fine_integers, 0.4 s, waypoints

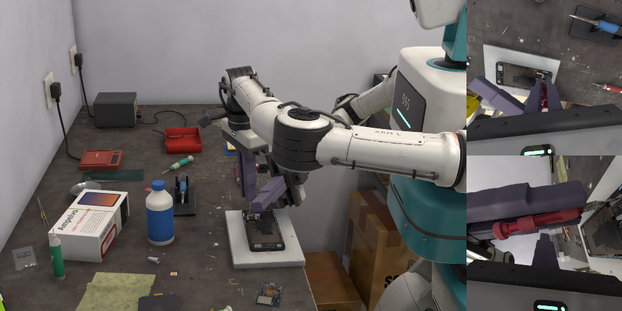R 414 16 116, 42 91 -1, -31 14 -94, 0. L 437 -101 79, -9 -4 -100, 48 -88 0, 11. Base. Camera 432 973 646, 3 -91 -41, -100 -4 1
41374,1593,11551,-14598,6017,-640,0,43661,-10094,7932,30219,7668,-1487,1121,0,0,0

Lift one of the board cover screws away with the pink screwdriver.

41367,1592,11555,-14598,6016,-640,0,43660,-10090,8376,30217,7670,-1491,0,1,4,-4
